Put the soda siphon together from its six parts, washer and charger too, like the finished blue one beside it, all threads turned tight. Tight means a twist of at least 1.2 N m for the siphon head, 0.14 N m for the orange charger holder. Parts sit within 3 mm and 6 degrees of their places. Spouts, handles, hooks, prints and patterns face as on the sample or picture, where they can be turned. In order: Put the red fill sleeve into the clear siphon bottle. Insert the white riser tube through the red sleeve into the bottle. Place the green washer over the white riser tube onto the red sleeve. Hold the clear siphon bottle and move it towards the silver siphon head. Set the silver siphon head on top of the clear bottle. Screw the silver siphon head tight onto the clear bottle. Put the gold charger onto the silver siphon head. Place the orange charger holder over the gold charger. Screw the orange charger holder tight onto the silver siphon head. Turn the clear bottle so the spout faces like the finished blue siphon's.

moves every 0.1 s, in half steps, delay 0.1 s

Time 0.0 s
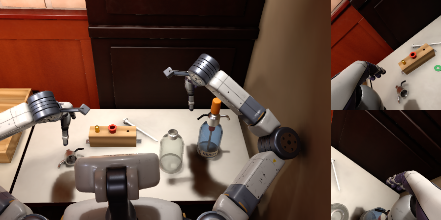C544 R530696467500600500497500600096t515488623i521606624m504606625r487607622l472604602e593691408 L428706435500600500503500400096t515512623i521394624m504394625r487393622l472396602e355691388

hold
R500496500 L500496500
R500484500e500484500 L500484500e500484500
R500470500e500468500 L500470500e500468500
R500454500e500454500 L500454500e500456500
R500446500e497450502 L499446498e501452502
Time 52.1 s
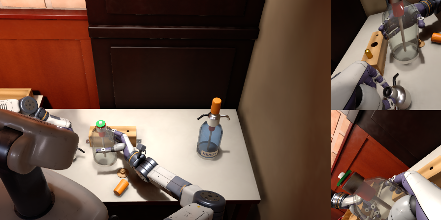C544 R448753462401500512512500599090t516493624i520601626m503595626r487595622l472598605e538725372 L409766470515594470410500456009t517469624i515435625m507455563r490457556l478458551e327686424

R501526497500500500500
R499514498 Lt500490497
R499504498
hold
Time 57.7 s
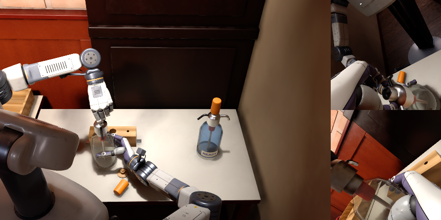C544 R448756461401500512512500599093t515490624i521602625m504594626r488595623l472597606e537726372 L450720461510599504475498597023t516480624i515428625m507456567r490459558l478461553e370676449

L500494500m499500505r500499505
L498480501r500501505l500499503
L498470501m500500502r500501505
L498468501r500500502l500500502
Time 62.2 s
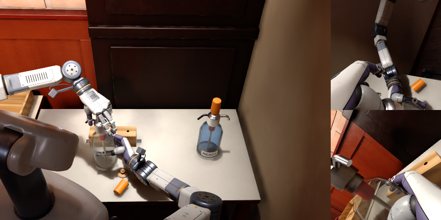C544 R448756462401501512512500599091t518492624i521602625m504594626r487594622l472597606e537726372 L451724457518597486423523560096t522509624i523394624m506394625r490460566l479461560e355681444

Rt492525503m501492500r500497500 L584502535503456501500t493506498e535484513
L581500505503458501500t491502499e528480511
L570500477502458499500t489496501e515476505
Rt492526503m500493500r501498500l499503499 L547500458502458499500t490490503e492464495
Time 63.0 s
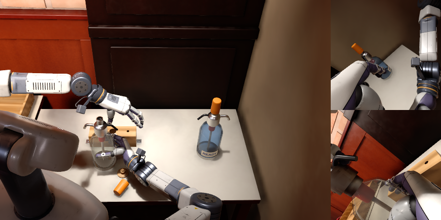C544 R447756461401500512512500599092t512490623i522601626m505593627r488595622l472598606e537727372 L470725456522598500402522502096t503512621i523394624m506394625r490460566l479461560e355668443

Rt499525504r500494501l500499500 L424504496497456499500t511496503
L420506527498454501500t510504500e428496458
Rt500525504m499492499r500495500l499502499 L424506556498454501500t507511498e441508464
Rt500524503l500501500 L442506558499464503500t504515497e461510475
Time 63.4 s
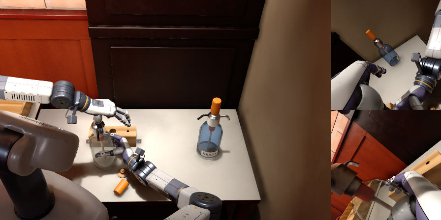C544 R447756461401500512512499599092t513491624i522601626m505594627r488595623l473597606e537726372 L459724456523597505406523477088t516497627i523394624m506394625r490460566l479461560e345666437

L465506539499480503500t497517496e480508487
Rt497523503r500494501l500506497 Lt493514496
Rt497523503i499489502m501491499r500494501l500499500 Lt492511496
Lt491509496
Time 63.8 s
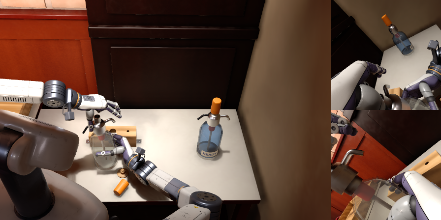C544 R448756462401501512512500599091t516492624i521602625m504594627r487595622l472599605e537726372 L452725463522597508411523461096t524510624i523394624m506394625r490460566l479461560e340667434

Rl499500500 L495504510501498502500t490506497
Rm501492500r501495500l499506497 L494504542501484502500t489504498
L495504574501468502500t490502498
L511504588501460502500t490500499
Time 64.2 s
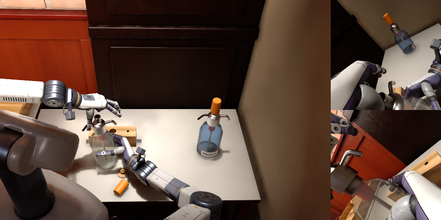C544 R448756462401501512512500599092t517491624i521602625m504594627r487594622l472602603e537726372 L451725467521597510414523455096t519518621i523394624m506394625r490460566l479461560e342668435

Rt494524503r501496500 L530504581501458502500t490497500
L548504560501456502500t491494502e575496543
L556502533501456502500t493491503e583494542
L557502500501456502500t497489504e580496537
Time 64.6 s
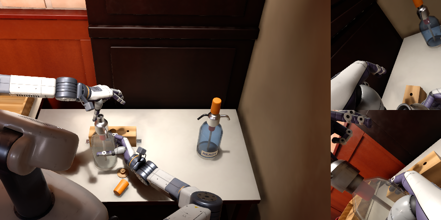C544 R449756462401501512512501599092t518491624i520602625m504594627r488594622l472604602e537725372 L456725480517597514428522434096t511522618i523394624m506394625r490460566l479461560e350667441

L547502473503456501500t501488505e576498530
Rt492525503 L524502449502456499500t505488505e563498521
L500502436500454500500t509491504e547496515
L468504435500454500500t512496503e526496507
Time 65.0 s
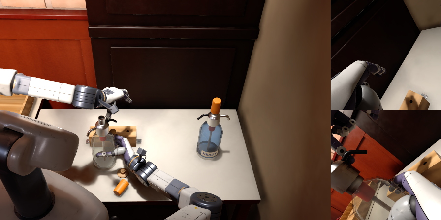C544 R448756461401500512512500599092t515491624i521601626m505594627r488595622l472604602e537726372 L465725477512597519450523416096t502510622i523394624m506394625r490460566l479461560e364666447

Rt498525503i500491502m499493499 L442504442501454502500t513502501e506494501
L419504462499454503500t512507500
L404506483499454503500t509511498
Rt501524504i498491502r499494501 L400506511499454503500t503513497
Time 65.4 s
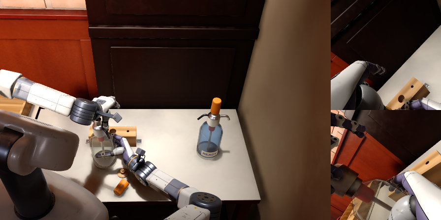C544 R447756461401500512512499599091t512491623i523601626m505594627r489595622l472604602e536726372 L453725466506597523482523405092t521501626i523394624m506394625r490460566l479461560e364666446

L408506537498454504500t496512496e461504487
L426506559498456504500t490508497e480500491
L449504573499456503500
Ri499488503m501490500 L481502574500456504500t489494503
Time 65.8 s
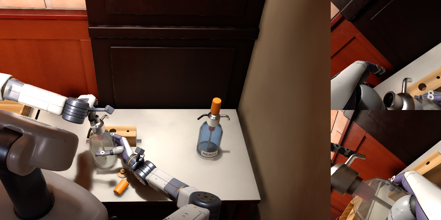C544 R448756462401501512512500599092t517493624i521603625m504595626r487595622l472604602e537726372 L438726473499598522511522403096t525523618i523394624m506394625r490460566l479461560e360667445

L509502566500456504500t493488505
L533502545501456502500t498485506
Rt492522503i501487503r501494501 L550502523501454502500t502484506e603502524
L556504488501454502500t506487505e615486517
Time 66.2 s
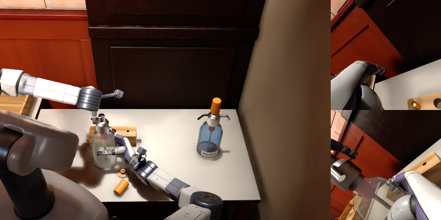C544 R449756462401500513513501599091t519493624i520603625m504595627r487595623l472604602e537726372 L439726483492598521535522409096t508518620i523394624m506394625r490460566l479461560e370667448

Rt491523502r501495500 L552502460501452502500t509492504e616470507
Ri501489503m500492500r501497500 L535500435501454502500t510498502e598462497
L515500419500454500500t510504500e577460491
L485502410498454501500t507509498e551454487
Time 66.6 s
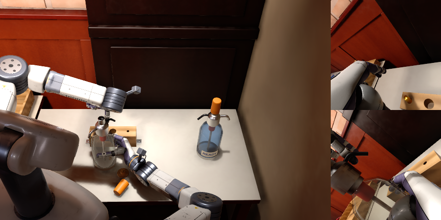C544 R448756461401500512512500599091t514491623i521601626m505593627r488594623l472604602e537726372 L448726477486597518561523424091t512500626i523394624m506394625r490460566l479461560e390663450

L463502412497456502500t504513497e528448485
Rt499525503r499495500 L454502432497464502500t499514496e509452485
L459500458497474502500t495513496e499460487
Rt502524503i498492501 L481502481t493511496e507472488
